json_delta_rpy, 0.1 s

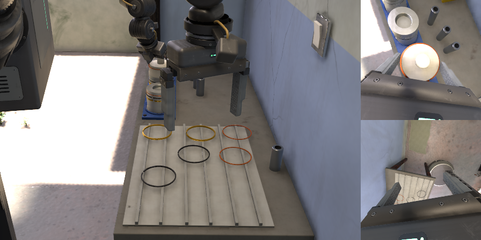R 418 -402 410, 0 0 -100, -97 -26 0, 110. L 488 565 140, 38 43 -82, 75 -67 0, 100. Base. Camera 270 -943 700, 17 86 -47, 98 -19 2

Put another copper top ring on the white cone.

{"left": {"position": {"x": -0.7, "y": 0.4, "z": -1.0}, "grip": 0.97}}
